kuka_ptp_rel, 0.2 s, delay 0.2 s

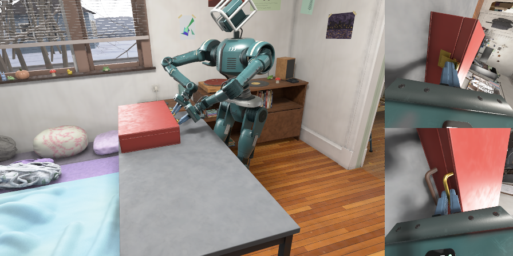R joints 75 44 -119 129 -161 88 33, 396 -204 100, 61 -23 -76, 71 -26 65, 8. L joints 71 13 -120 105 -4 -72 20, 454 -45 94, 80 -31 -51, 48 -17 86, 0. Torso joints 455. Base. Camera 1198 1139 666, -53 -75 -40, -80 59 -5

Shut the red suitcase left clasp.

R: PTP_REL {A1 0.17, A2 -0.17, A3 0.17, A4 -0.44, A5 0.46, A6 -0.15, A7 -0.36}
R: GRIP(22.6)
L: PTP_REL {A1 -0.29, A2 0.24, A3 -0.18, A4 0.60, A5 -0.45, A6 -0.54, A7 0.12}
